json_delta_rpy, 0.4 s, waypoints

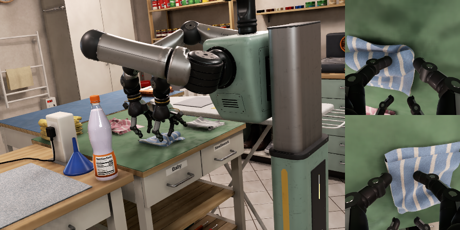R 549 68 909, -5 -15 -99, 0 -99 15, 30, tips 0 -24 145, 23 103 129, 0 23 147, -23 102 129. L 425 68 909, 18 -14 -97, 4 99 -14, 30, tips 0 25 145, 23 -102 129, 0 -23 146, -23 -98 133. Base. Camera -604 1096 1347, 67 -70 -24, -74 -67 -10

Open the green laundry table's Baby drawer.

{"right": {"position": {"x": 2.4, "y": -4.1, "z": 9.9}, "rotation": {"roll": 0.6, "pitch": 0.3, "yaw": -0.5}, "thumb": {"thumb_x": 0.0, "thumb_y": -0.7, "thumb_z": 0.3}, "index": {"index_x": 0.0, "index_y": -0.6, "index_z": 0.4}, "middle": {"middle_x": 0.0, "middle_y": 0.6, "middle_z": 0.0}, "ring": {"ring_x": 0.0, "ring_y": -0.3, "ring_z": 0.3}}, "left": {"position": {"x": 0.0, "y": -0.2, "z": 2.0}, "rotation": {"roll": 0.4, "pitch": -0.2, "yaw": 0.0}, "thumb": {"thumb_x": 0.0, "thumb_y": 0.2, "thumb_z": -0.1}, "index": {"index_x": 0.0, "index_y": 0.3, "index_z": 0.3}, "middle": {"middle_x": 0.0, "middle_y": -0.8, "middle_z": 0.0}, "ring": {"ring_x": 0.0, "ring_y": -4.5, "ring_z": -4.3}}, "base": {"forward": -0.1, "left": -0.2, "turn_left": 0.0}}
